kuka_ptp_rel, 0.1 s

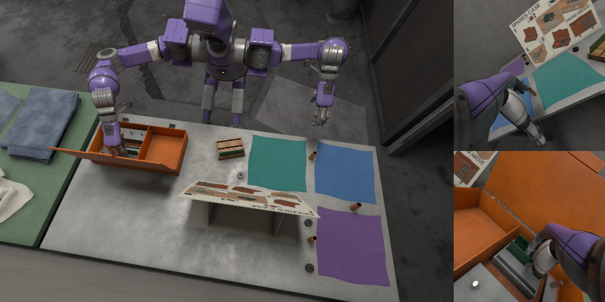R joints 115 71 -66 99 -101 63 -164, 597 -330 63, 8 5 -100, 97 22 9, 9, tips 8 32 123, 21 57 125, 4 56 125, -12 57 121. L joints 136 109 -62 123 95 -88 21, 355 438 157, 0 0 -100, -100 -10 0, 96, tips 15 12 123, 21 -106 124, 4 -106 125, -13 -107 122. Torso joints 273. Base. Camera 1001 157 955, -46 -6 -89, -14 99 1

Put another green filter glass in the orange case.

R: PTP_REL {A1 0.43, A2 -0.18, A3 0.30, A4 -0.27, A5 0.24, A6 0.67, A7 -0.19}
R: GRIP(10.7)
R: SET_middle({middle_x 0.4, middle_y 0.9, middle_z 0.3})
